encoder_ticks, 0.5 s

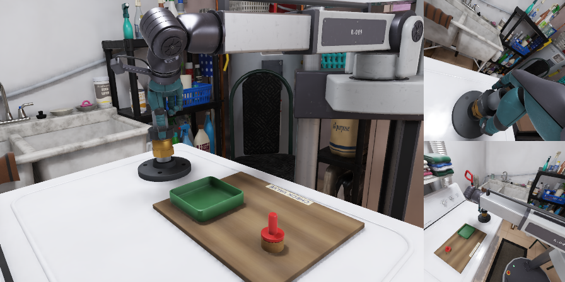R joints 45 90 215 -35 -103 107, 439 -535 103, 0 -1 -100, -91 -40 0, 68, tips 15 6 122, 23 88 123, 6 91 123, -9 31 77, -19 32 70. Torso joints 702. Camera 1085 -270 287, -93 -21 -30, -21 98 -4
2557,3077,215,1647,872,3265,68,15,6,122,23,88,123,6,91,123,-9,31,77,-19,32,70,702

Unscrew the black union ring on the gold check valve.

2558,3076,216,1651,874,3266,64,15,8,122,23,83,123,6,87,123,-9,32,78,-18,33,71,702
